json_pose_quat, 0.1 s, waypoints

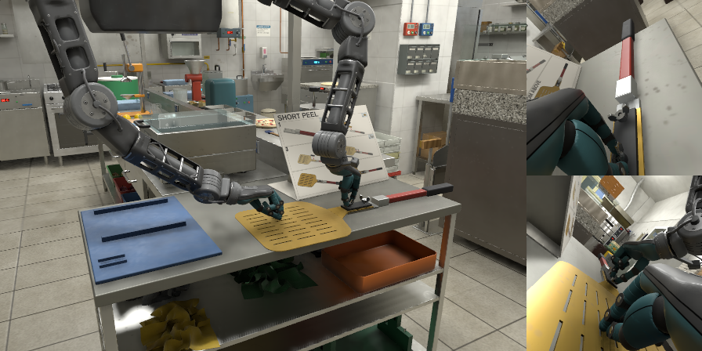R 183 246 12, 25 48 -84, 18 83 52, 0, tips 15 50 122, 25 52 126, 6 54 127, -10 42 59. L 251 471 33, -1 1 -100, 29 -96 -1, 4, tips 16 -33 123, 16 -60 124, 6 -44 71, -10 -40 63. Base. Camera 1094 -365 484, -81 51 -30, 53 85 -1
{"right": {"position": [0.183, 0.246, 0.012], "rotation": [0.096, 0.120, 0.952, 0.263], "gripper": 0.000, "thumb": [0.015, 0.050, 0.122], "index": [0.025, 0.052, 0.126], "middle": [0.006, 0.054, 0.127], "ring": [-0.010, 0.042, 0.059]}, "left": {"position": [0.251, 0.471, 0.033], "rotation": [0.004, -0.989, -0.147, 0.006], "gripper": 0.004, "thumb": [0.016, -0.033, 0.123], "index": [0.016, -0.060, 0.124], "middle": [0.006, -0.044, 0.071], "ring": [-0.010, -0.040, 0.063]}, "base": [0.000, 0.000, 0.000]}

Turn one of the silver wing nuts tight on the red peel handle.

{"right": {"position": [0.183, 0.244, 0.006], "rotation": [0.092, 0.117, 0.956, 0.251], "thumb": [0.016, 0.048, 0.121], "index": [0.023, 0.046, 0.124], "middle": [0.006, 0.048, 0.124]}, "left": {"position": [0.251, 0.472, 0.036], "rotation": [0.006, -0.983, -0.184, 0.003], "gripper": 0.000, "thumb": [0.016, -0.043, 0.120], "index": [0.017, -0.051, 0.121], "middle": [0.006, -0.044, 0.069], "ring": [-0.010, -0.040, 0.061]}, "base": [0.000, 0.000, -0.001]}
